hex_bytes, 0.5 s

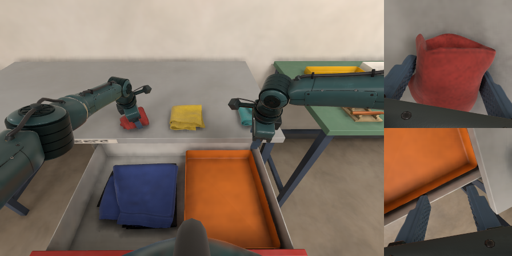R 199 423 408, 5 97 25, 16 -25 95, 48. L -235 503 604, 0 93 38, 39 35 -85, 80. Base. Head 0 43. Camera 709, 0 68 73, 100 0 0

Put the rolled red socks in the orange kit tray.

8008008008008008008F47F081C8278008008006B7800800800800800
